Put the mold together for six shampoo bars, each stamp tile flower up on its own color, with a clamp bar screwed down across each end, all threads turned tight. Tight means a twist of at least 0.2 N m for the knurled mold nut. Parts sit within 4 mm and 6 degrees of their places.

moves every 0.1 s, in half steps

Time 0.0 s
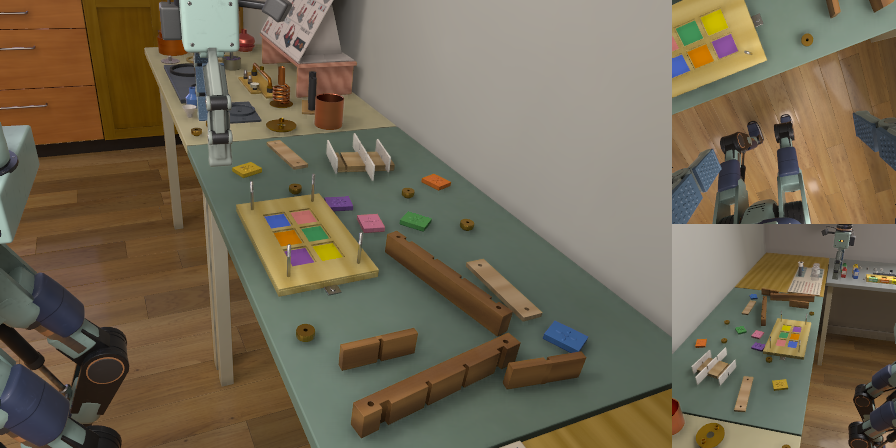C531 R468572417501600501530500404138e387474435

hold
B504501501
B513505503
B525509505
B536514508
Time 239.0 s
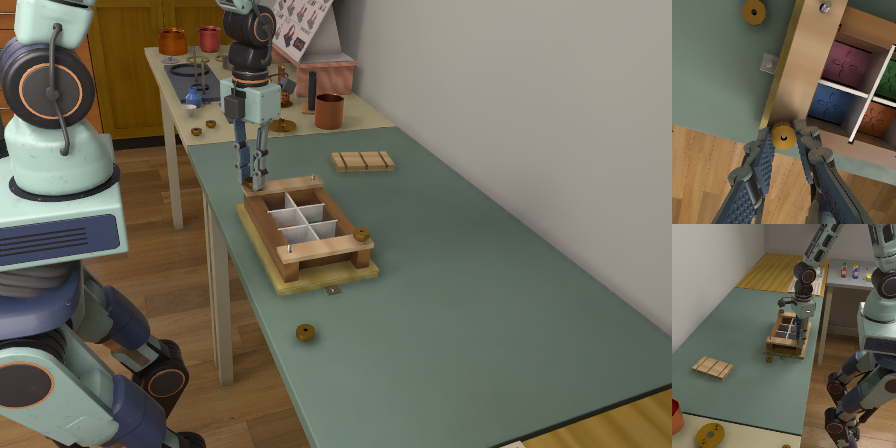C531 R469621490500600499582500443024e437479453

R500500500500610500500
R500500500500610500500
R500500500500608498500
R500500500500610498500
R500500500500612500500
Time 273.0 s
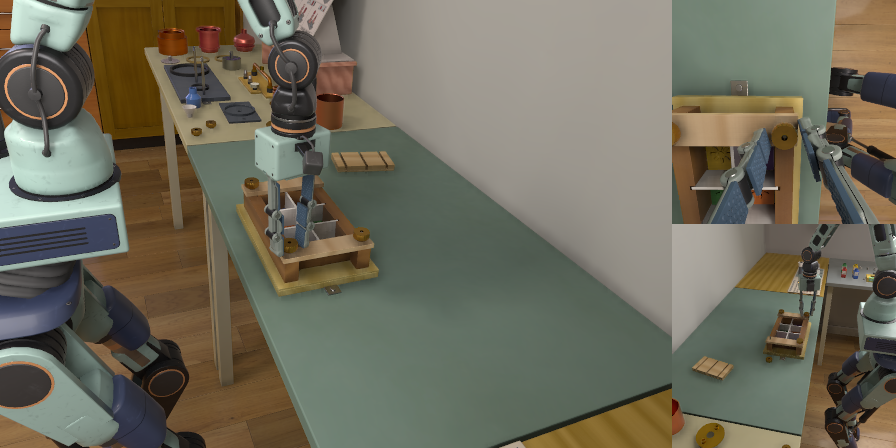C531 R492620436500600500421500438035e442478438

R502500500502390500500
R500500500502392502500
R500500500500390502500
R500500502500390500500
R500500500502390500500
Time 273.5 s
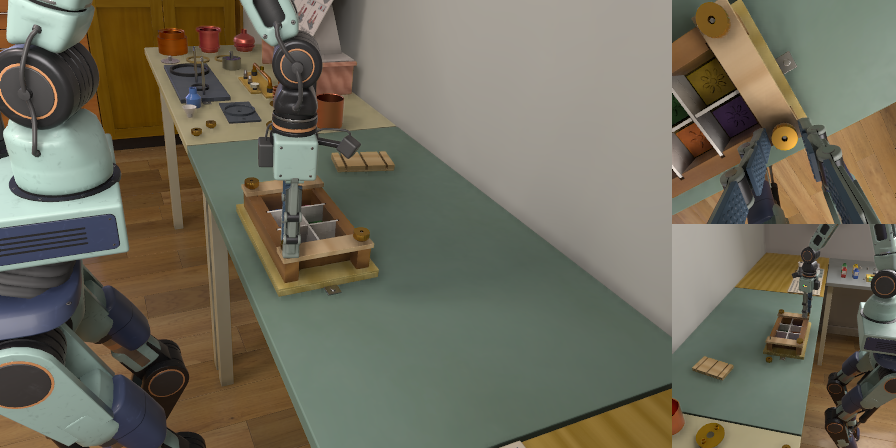C531 R492620437499600499524500403035e442478434

R500500500502390500500
R502500500500390500500
R500500500500390500500
R500500500502392500500
R500500500502392500500
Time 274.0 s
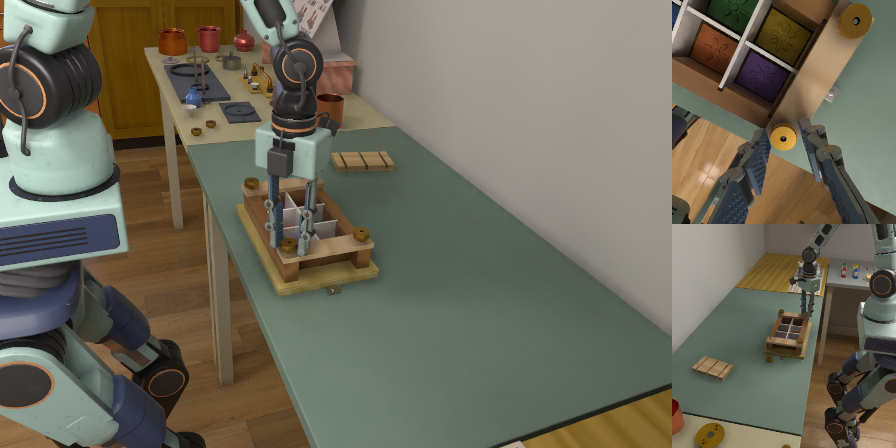C531 R492620436500600500596500471035e442478428

R500500502500390500500
R500500502500390500500
R500500500500392500500
R500500500502390500500
R500500500502390500500e500506466
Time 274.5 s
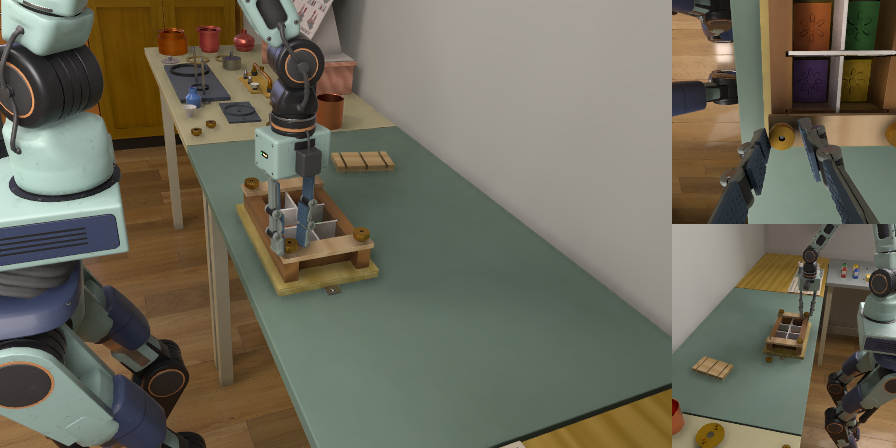C531 R492620437500600500573500569035e443479423

R500500500500392500500
R500500500500402500500
R500500502500416500500
R500500500502444500500
R500502500502474500500
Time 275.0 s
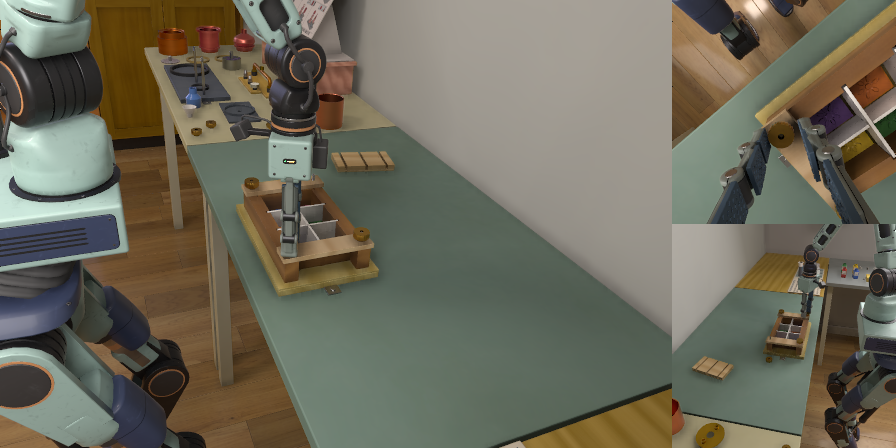C531 R492620437500600500499500600035e443481416

hold
R500500500
hold
R500500500500500500464
R500500500
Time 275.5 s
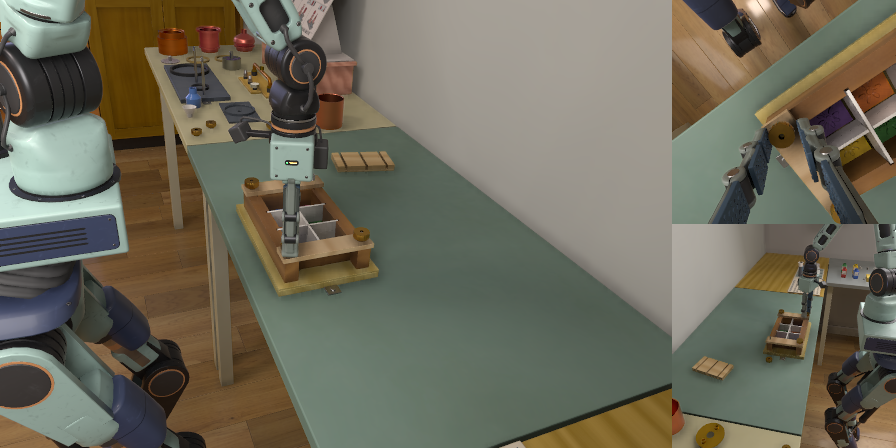C531 R492620436500600501497499600028e443481415

hold
hold
hold
hold
R500498504500512500500
R500498504500534500500
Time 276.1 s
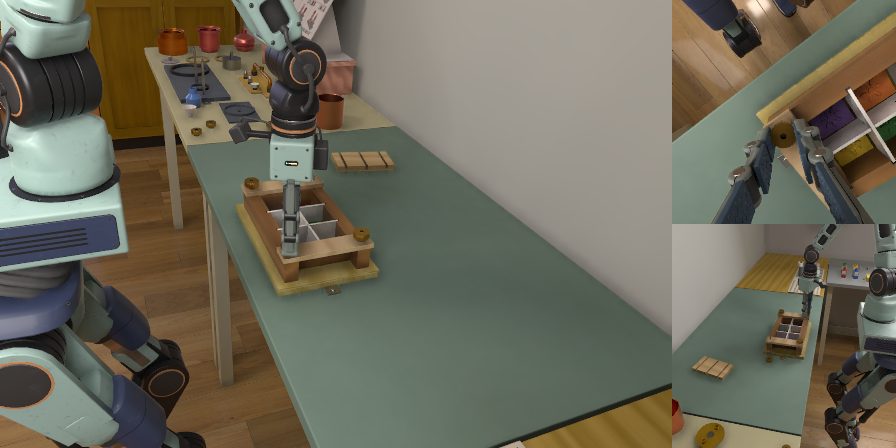C531 R492620436500600500500500600024e443481415

R500500504500562500500
R500500504500590500500
R500500504498606500500
R500500504498612500500
R500500504500610500500
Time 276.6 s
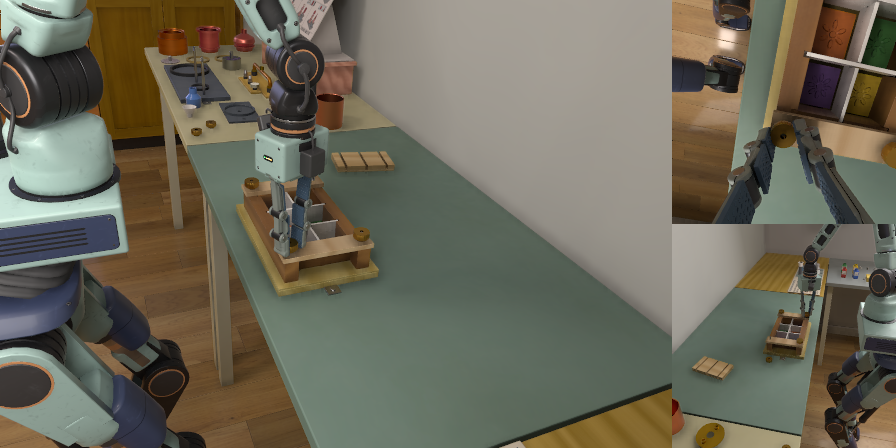C531 R492620436501600500573500569024e443479422

R499500506500612500500
R501500506500610500500
R501500506500610500500
R501500506500612500500
R503500506500614500500
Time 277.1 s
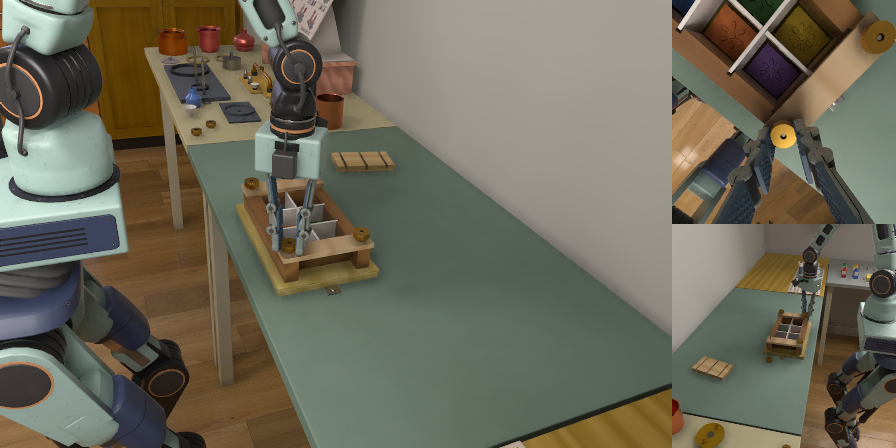C531 R492621436500600499596500472024e442479428

R503500506500612500500
R504500504500612498500
R505500505500610498500
R505500505500610498500
R506500503498612498500
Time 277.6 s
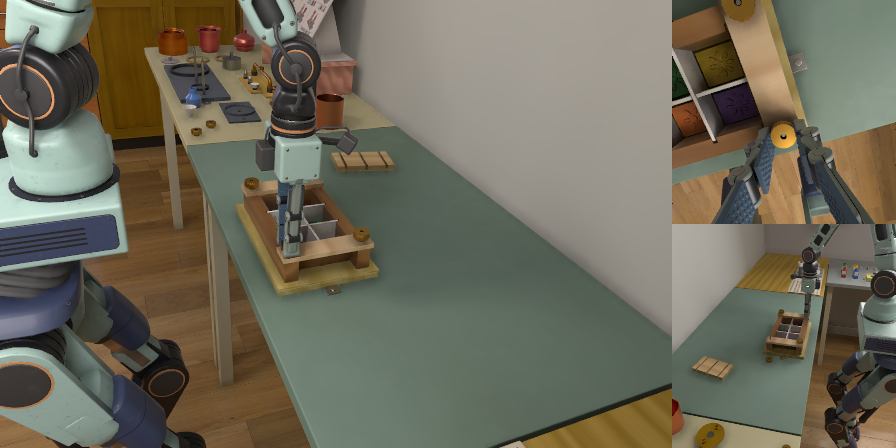C531 R491621436499600500535500406024e443478434

R506500503498612498500
R506500501498612498500
R506500501498612498500
R506500501498610498500
R504500498498610498500
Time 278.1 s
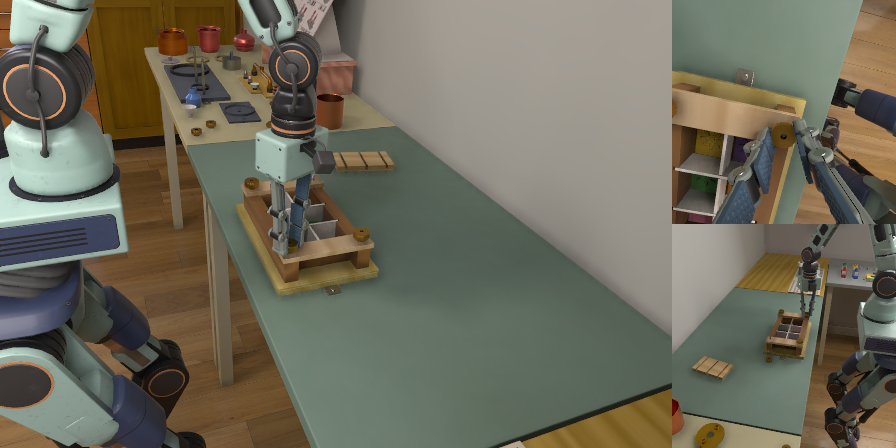C531 R492621437499600501429500430024e442479439

R504500498498612498500
R504500498498610500500e500500514
R504500498498612500500
R502500496498612500500
R502500496498610500500
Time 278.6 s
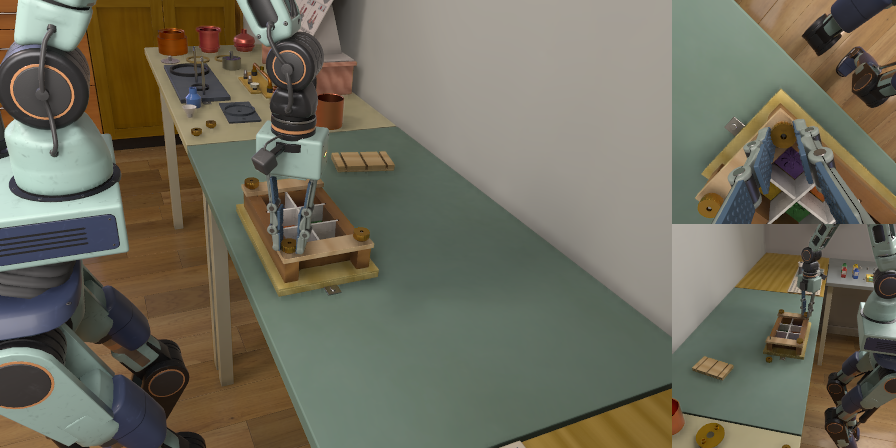C531 R492621437500600501401499515024e442479443

R500500496498612500500
R500500498496610500500
R500500498496610500500
R500500498498600500500
R498500498498586500500
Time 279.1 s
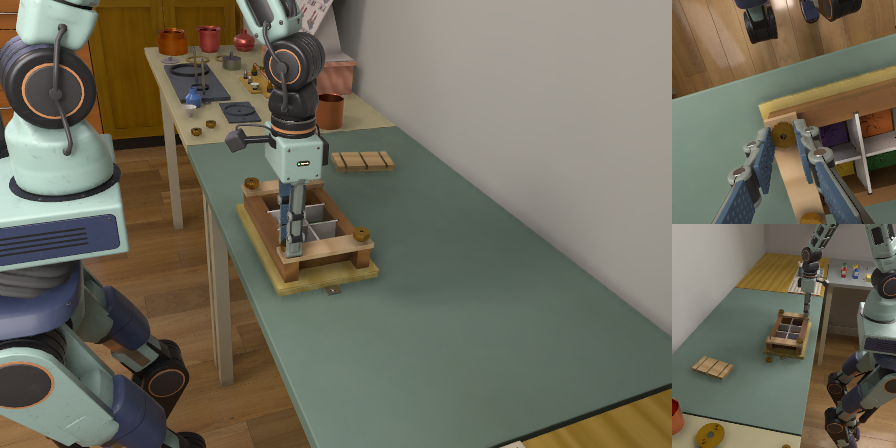C531 R492621437500600501463499593024e442480450

R498500498498556500500
R498500500500524500500
hold
hold
R498500500500500500511
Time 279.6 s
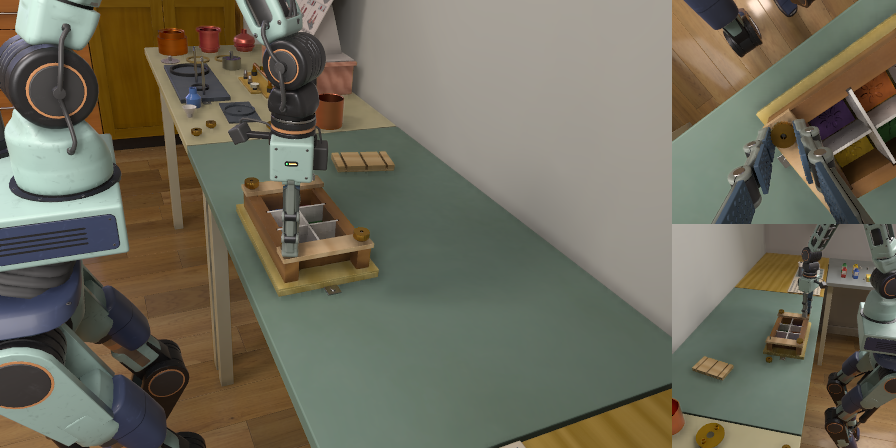C531 R492621437501600501497499600024e442480452

hold
hold
hold
R502500500500496500500
R502500500500476500500
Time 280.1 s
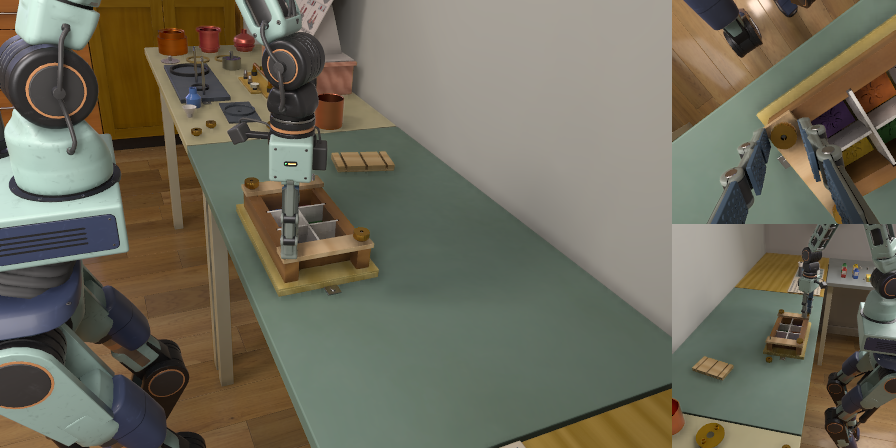C531 R492621437501600501496499600035e442480452

R500500500500452500500
R500500500500424500500
R500500500500400500500
R500498500500390500500
R500498500500390502500
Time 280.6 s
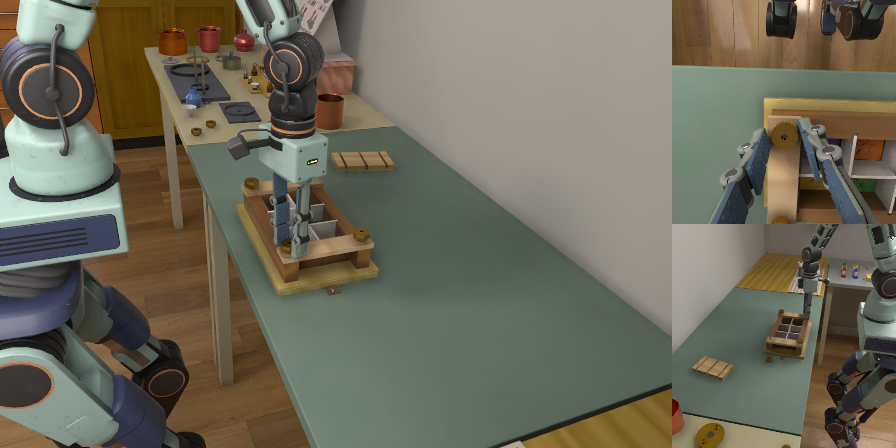C531 R492621437501600500429500570035e442479447

R500500500502392502500
R500500500502390500500
R500500500502390500500
R500500502500390500500
R502500500500390500500
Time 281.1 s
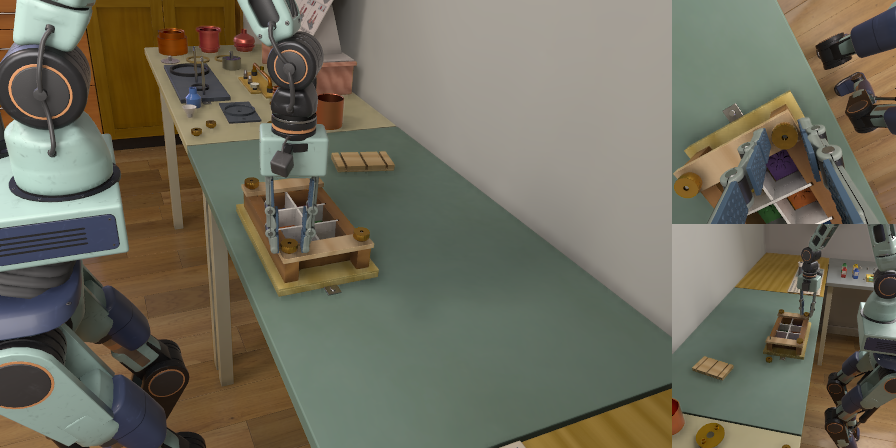C531 R492621437500600500403500475035e442479441

R500500500502390500500
R500500500502392500500
R500500500500390500500
R500500500500388500500
R500500500500390502500
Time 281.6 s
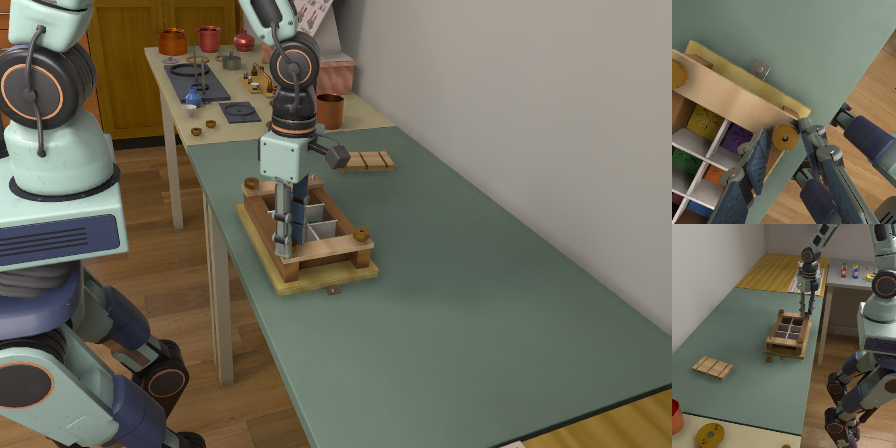C531 R492621436500600500473500404035e442478436

R500500500500392502500
R500500500502392500500
R500500500502390500500
R500500500500390500500
R500500502500392500500
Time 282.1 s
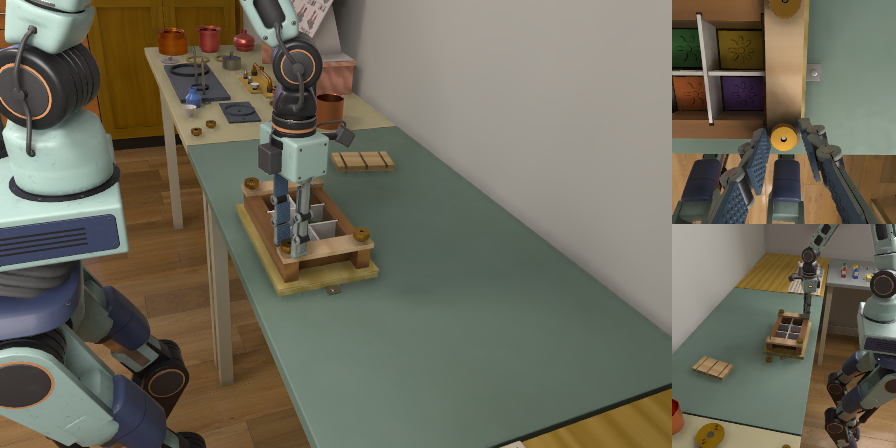C531 R492621436500600499569500428035e443478431

R500500500500392500500
R500500500500390500500
R500502502502392500500
R500502500502390500500e502504470
R500500500500390500500
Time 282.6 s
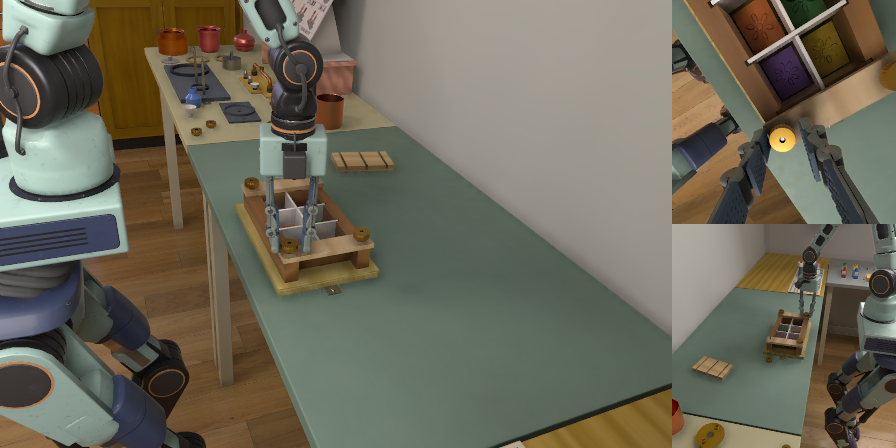C531 R492621437501600500597499523035e443479425

R500498500500390500500
R500500502500390500500
R500500500500392500500
R500500500500392500500
R500500500502408500500
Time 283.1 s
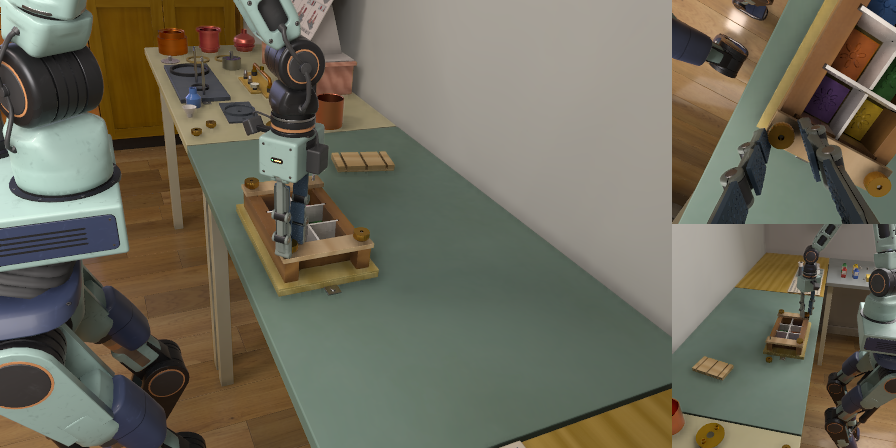C531 R492621437501600500530500595035e443480418

R500500500502428500500
R500500500500460500500
hold
R500500500500498500500
R500500500
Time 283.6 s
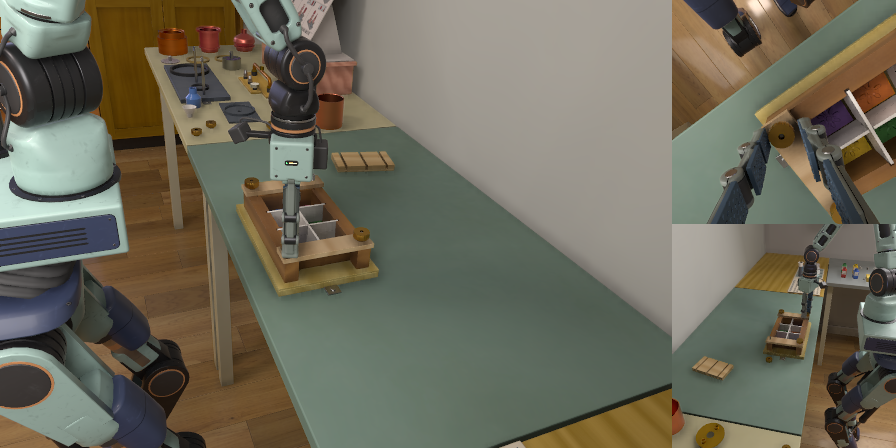C531 R492621436501600500496500600035e443481415

hold
hold
hold
R500500500500500500464
hold
hold
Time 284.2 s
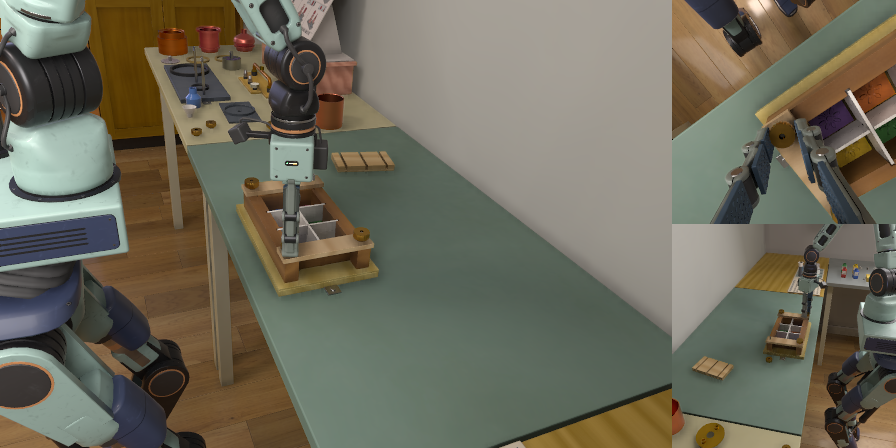C531 R492621436501600500496500600025e443481415

hold
hold
hold
R500500504500514500500
R500500504500536500500
R500500504500562500500
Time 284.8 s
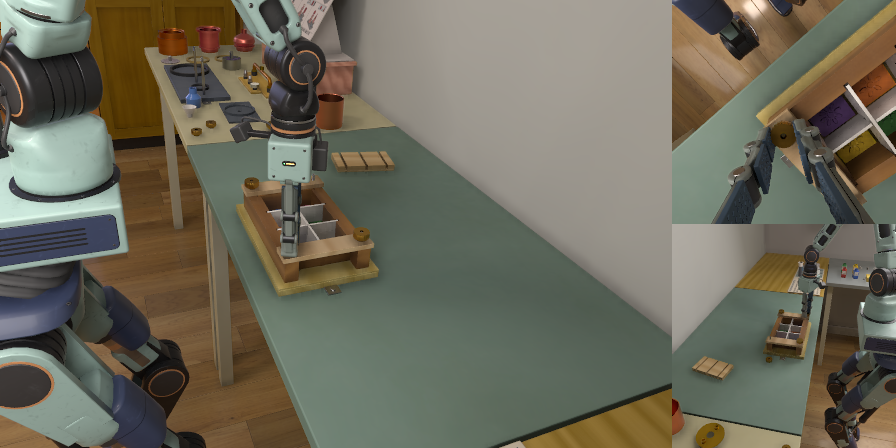C531 R492621436501600500509500600024e443480416

R500500504500588500500
R500500504500604500500
R500500504500612500500
R499500506500612500500
R499500506500612500500
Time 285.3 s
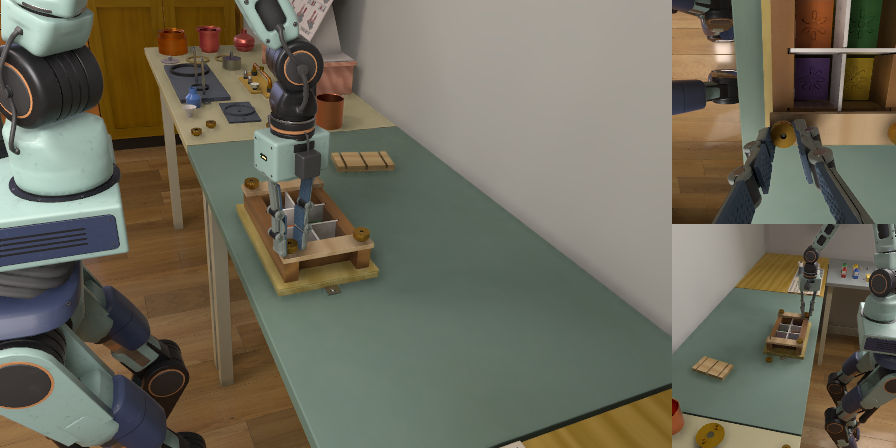C531 R492621436501600500585500552024e443479423

R501500506500612500500
R501500506500612500500
R501500506500614500500
R503500506500612500500
R503500506500610500500
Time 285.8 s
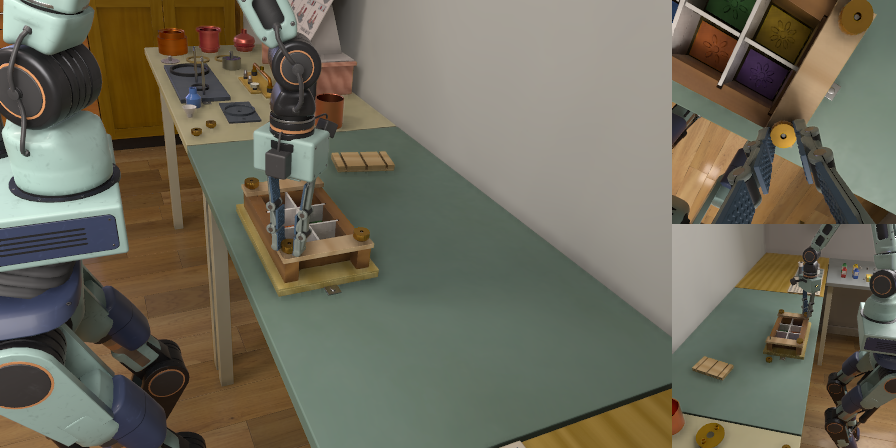C531 R492621436500600499588500452024e442479430

R504500504500610500500
R505500505500612498500
R505500505500612498500
R506500503498612498500
R506500503498610498500
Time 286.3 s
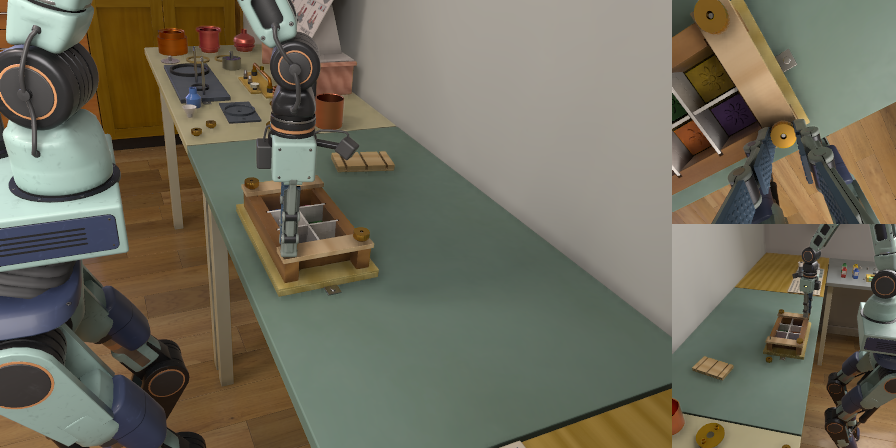C531 R491621436499600500505500400024e443479435

R506500501498612498500
R506500501498612498500
R506500501498610498500
R504500498498612498500
R504500498498612498500e500500514
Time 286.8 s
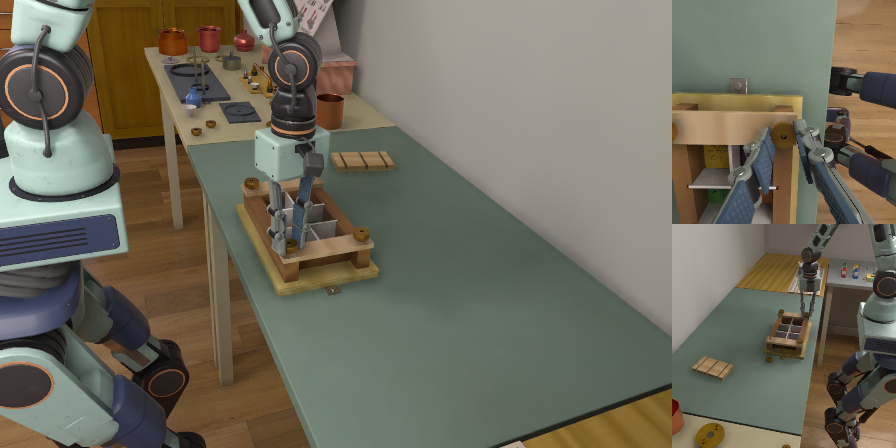C531 R492621437499600501416500446024e443479440

R504500498498612500500
R504500498498612500500
R502500496498612500500
R502500496498610500500
R500500496498610500500
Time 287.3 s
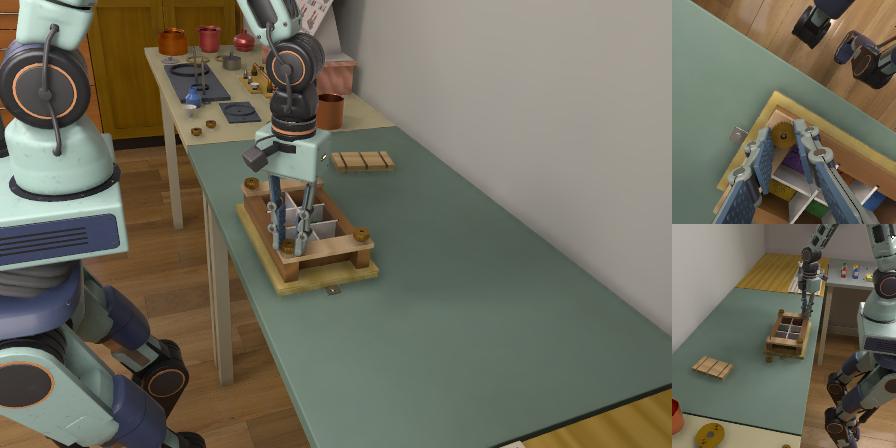C531 R492621437500600502406499535024e443479445

R500500498496612500500
R500500498496612500500
R498500498498606500500
R498500498498600500500
R498500498498578500500
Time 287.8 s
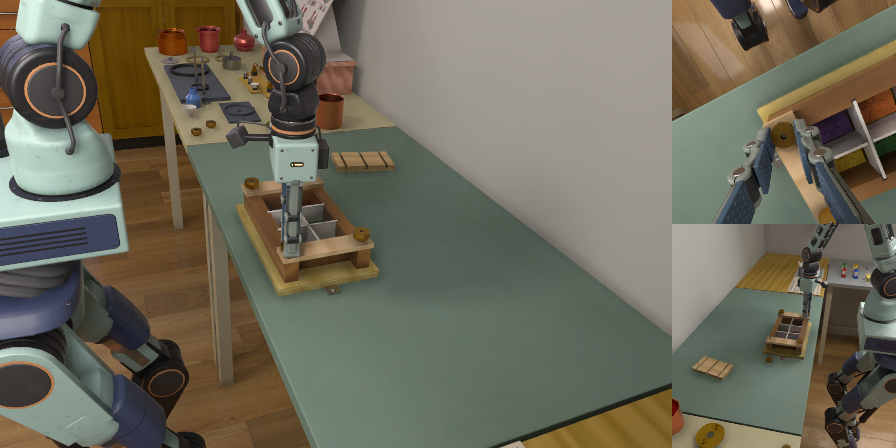C531 R492621437500600501481499598024e442480452

R500500500498540500500
R502500500500514500500
hold
hold
R502500500500500500511
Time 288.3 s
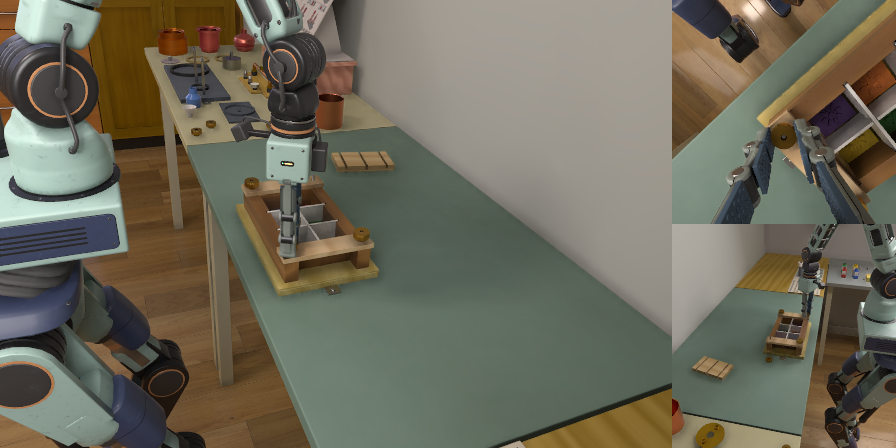C531 R492621437500600500508500600026e442481454

hold
R500502500
hold
hold
hold
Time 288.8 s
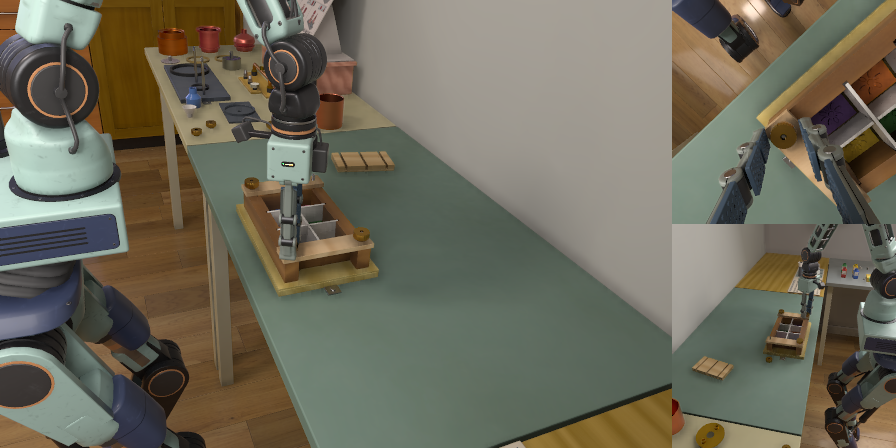C531 R492621437500600500508500600037e443481454

R500484500500488500500
R500470504500470500500
R500464520500440500500
R499466540500412500506
R499480576500398500500
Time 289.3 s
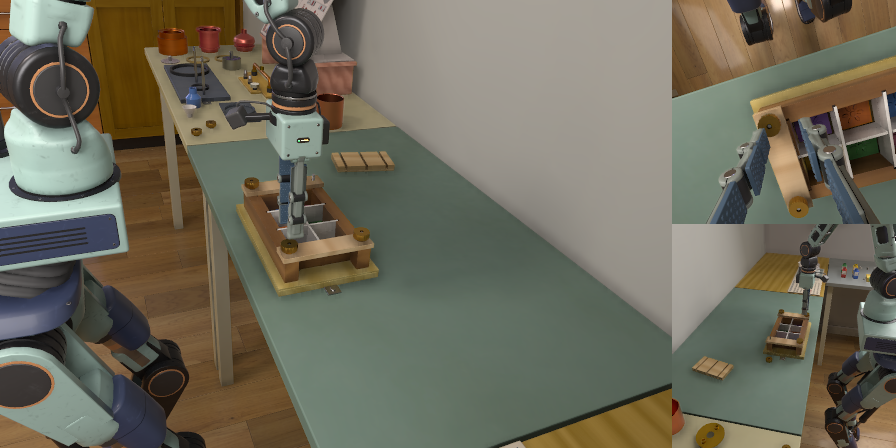C531 R492613443501600500456500590039e435477450

R499494609500396500500
R499500631500394502500
R495500642502394502500
R495500644502396500500
R497500645502396500500
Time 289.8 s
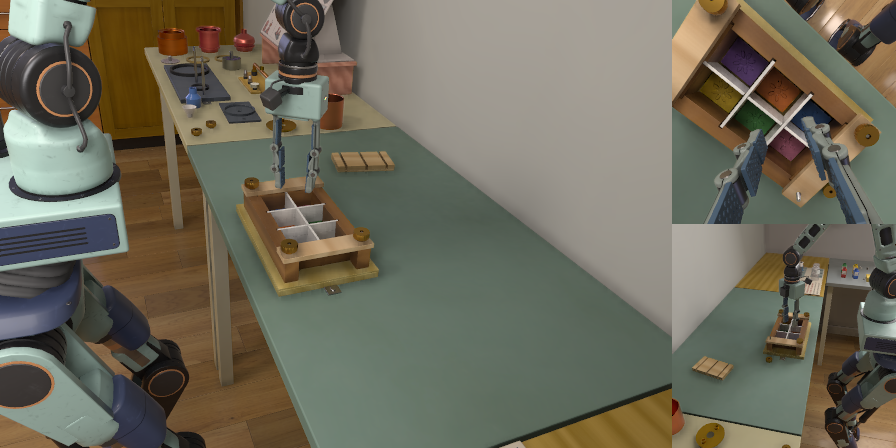C531 R491613480500600499401500511043e434479458

R497502645502396500500
R497506643502396500500
R497520629502396502500
R497538612502394502500
R499556574502398500500e551538530
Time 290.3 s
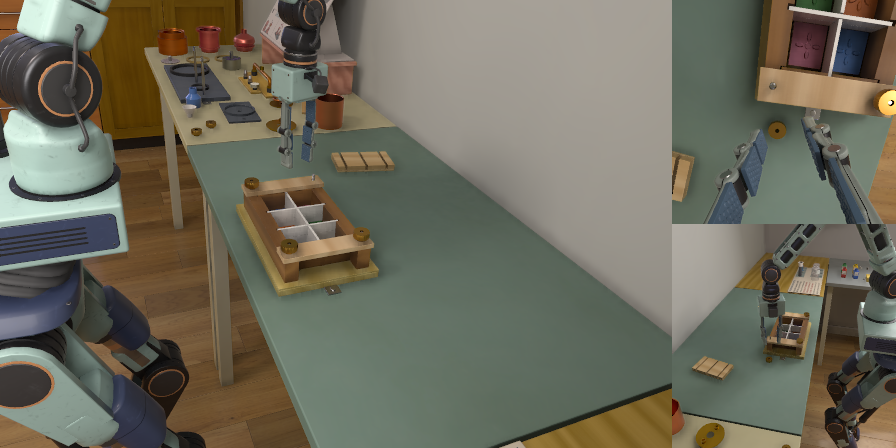C531 R490617512500600499430499429043e441487472

R499562542504402500500e552536516
R500548518504420500500
R500528504502442500500
R500512498502470500500
hold
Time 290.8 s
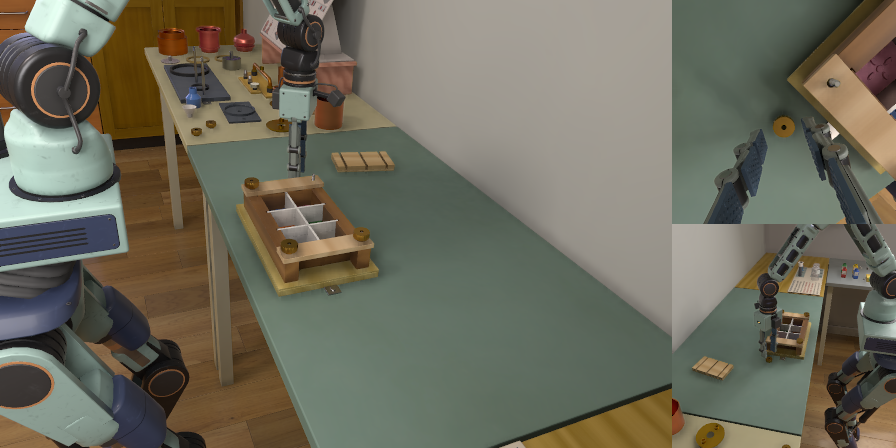C531 R490628518500600500487500401043e450493474

hold
hold
R498504500
R498512502
R498526502
R498538500
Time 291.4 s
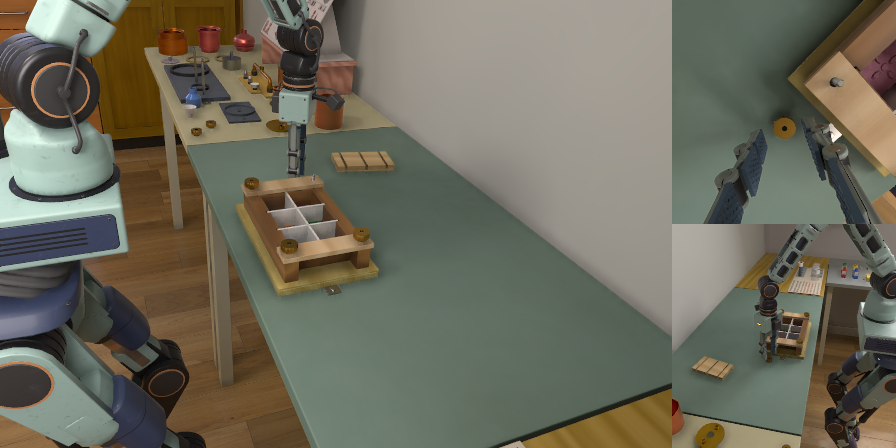C531 R489630518500600501487501401043e451494475

R500536500
R500526500
R500514500
hold
hold
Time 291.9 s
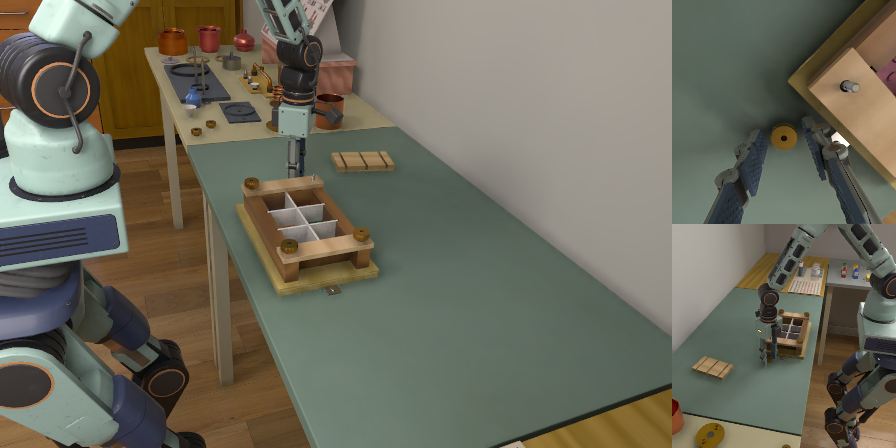C531 R489637518500600501486501401043e454497478

R500500500500500500460
R500500500500500500460
R500500500500500500460
hold
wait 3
R500500500500500500466
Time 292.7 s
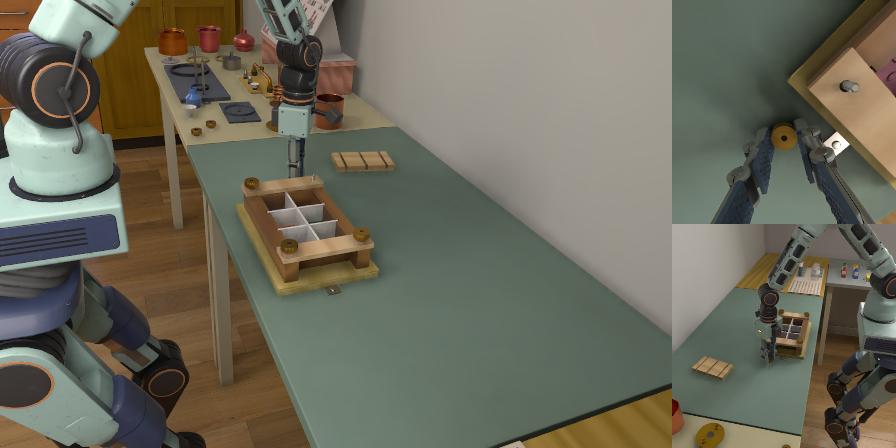C531 R489637518500600501486501401026e454497478

hold
hold
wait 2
R500486500500492500500
R502468498500478500500
R505440493500452500500
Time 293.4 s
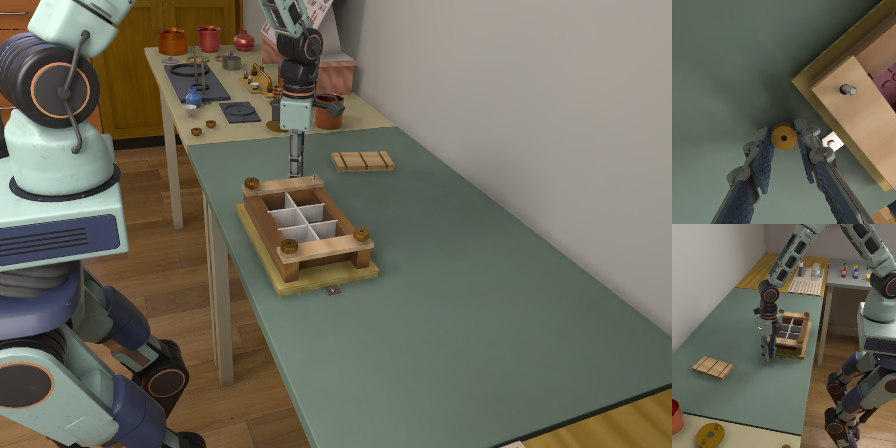C531 R489634518500600501494501400026e453496476

R507414489500426502500
R510402485500408502500
R510410483500400502500
R510440485500396500500
R510470485498396500500
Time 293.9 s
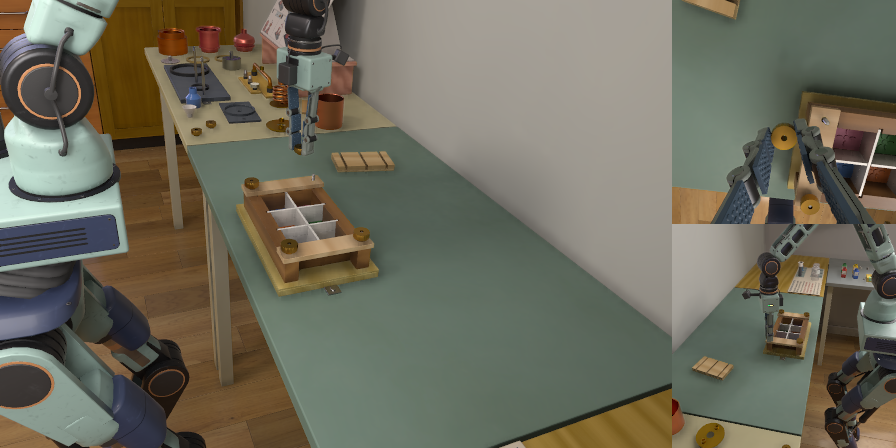C531 R491611514500600501571501429026e450486460

R510490485498392500500
R512498485500392500500
R510500485500394502500
R510500485500394502500
R510502485500396500500
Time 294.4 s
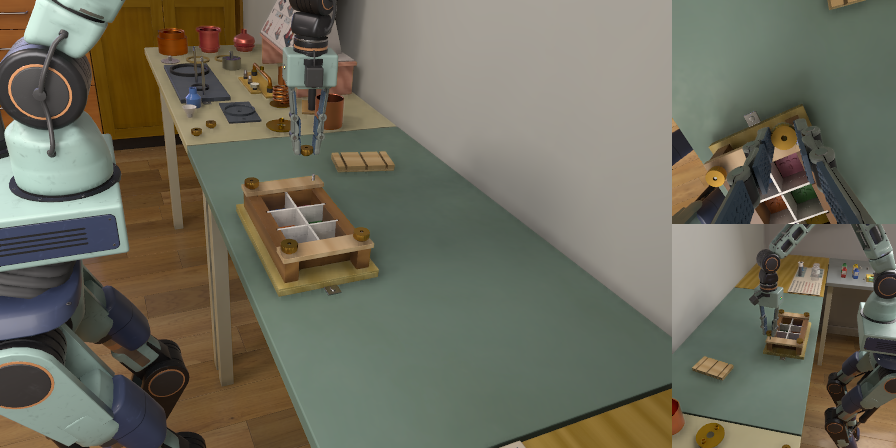C531 R495610509500600500595500533026e455487452

R510500483502394500500
R510500485502396500500
R510500485500394500500
R510500483500392500500e529514461
R510500483500394500500
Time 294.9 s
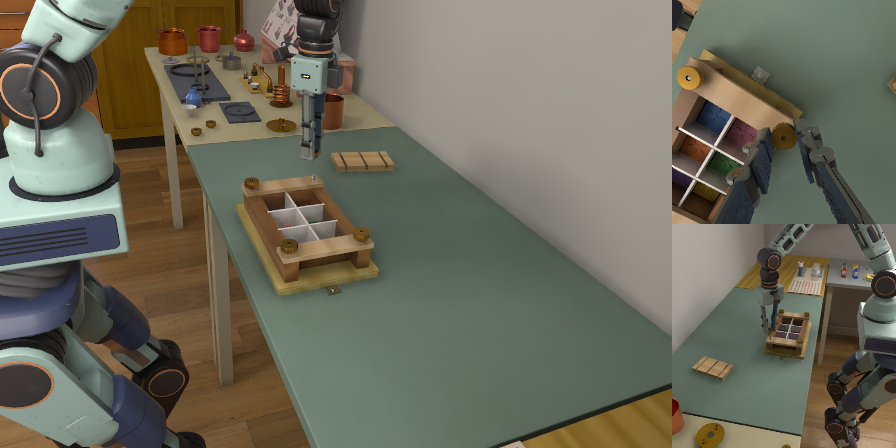C531 R497610505500600500524500597026e461489443

R510500485502400500500
R508500487500408500500
R505500491500432500500
R503500494500458500500
R502500498500480500500
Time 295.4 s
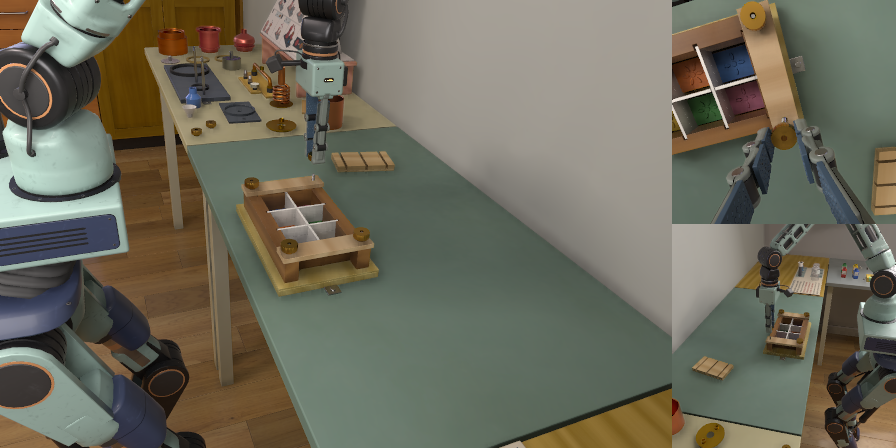C531 R499610502500600500460500592026e466493435

hold
R500500500
hold
hold
R500504500
R498510500
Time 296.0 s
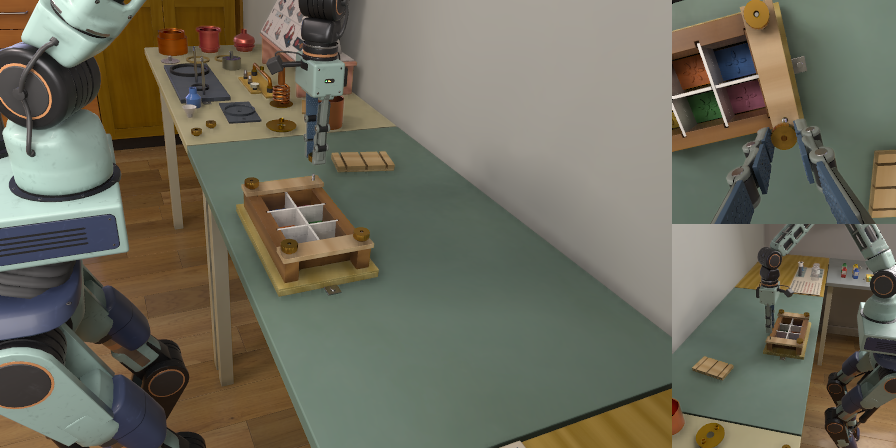C531 R499611502500600501459499591026e467493435

R496520500
R496528500500494500500
R500528500500476500500
R500520500500456500500
R500512500500442500500
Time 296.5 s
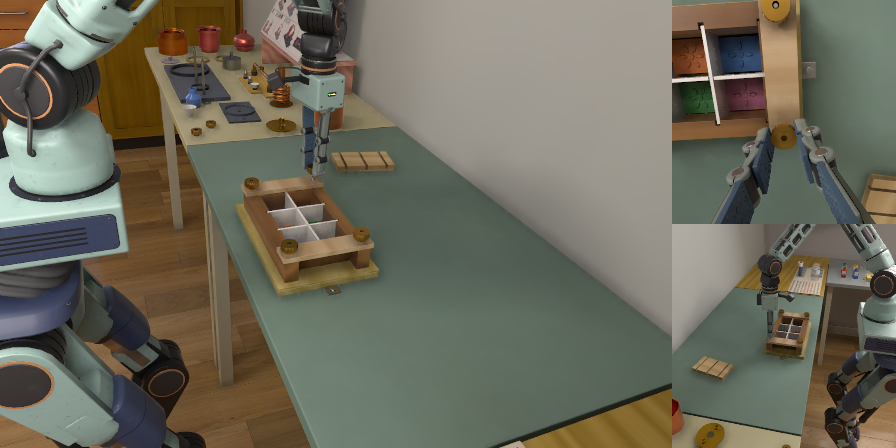C531 R499617502500600500439500579026e471497435

R500508500500438500500
R500504502500456500500
R500502500500478500500
R500500500502490500500
hold
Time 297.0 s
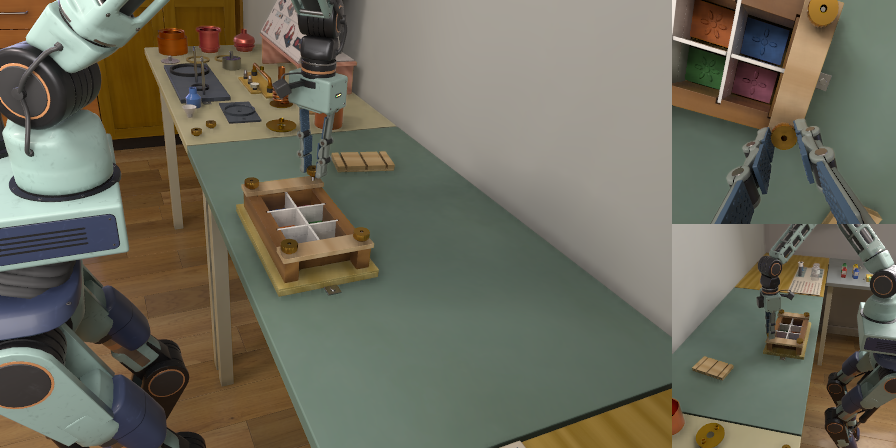C531 R499618502500600501419499559026e474499433

R498500500500500500500
hold
hold
R500502500
R500504500
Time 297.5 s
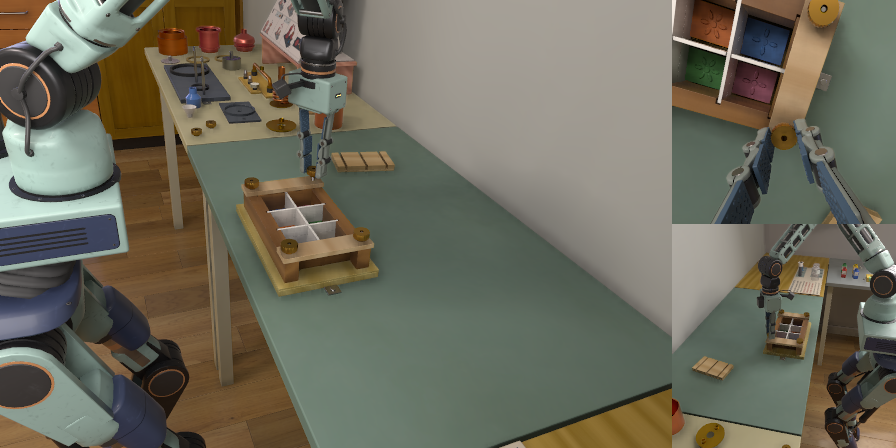C531 R499618502500600500419500559026e474499433

R500506500
R500508500
R500508500
R498504500500504500500
R498502500500522500500
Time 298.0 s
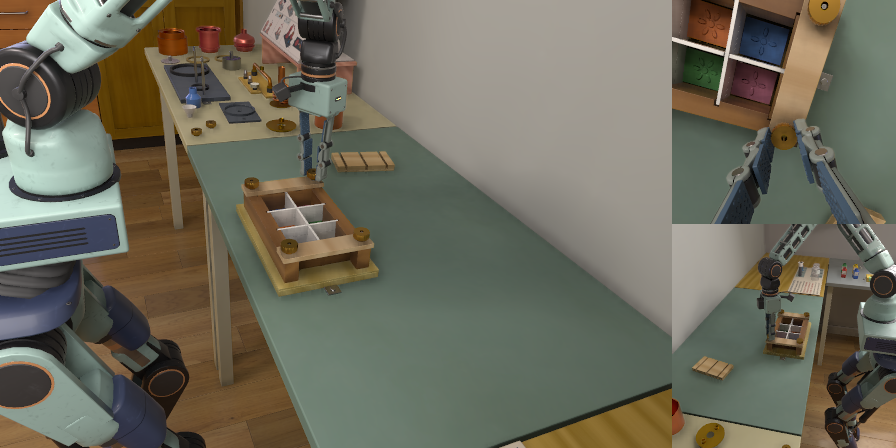C531 R499620502500600501421500561026e474500434

R498504500500548500500
R498504500500578500500
R498504500500600502500
R498504500498608502500
R498504500498610500500
